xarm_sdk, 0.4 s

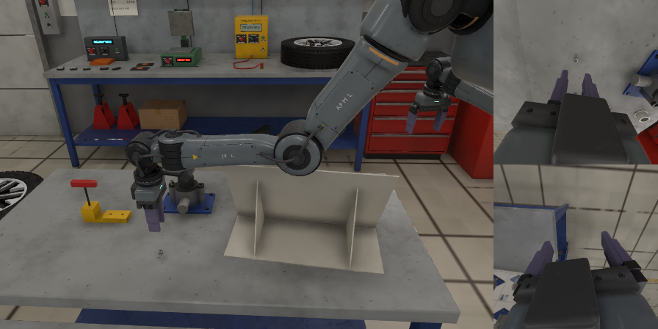R 527 -170 1056, 9 1 -100, 0 -100 -1, 94. L 261 739 978, 0 0 -100, 97 -23 0, 30. Base. Camera -551 632 1554, 87 -14 -47, -17 -98 -2
right.set_servo_cartesian([526.8, -170.0, 1055.5, -179.2, -5.3, 0.0])
right.set_gripper_position(850)
left.set_servo_cartesian([261.3, 738.7, 978.3, -179.8, 0.3, 76.6])
left.set_gripper_position(272)
base.move(0.0, 0.0, 0.0)

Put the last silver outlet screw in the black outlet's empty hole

left.set_servo_cartesian([260.8, 739.9, 931.8, -180.0, -0.3, 76.1])
base.move(-0.1, 0.0, 0.0)
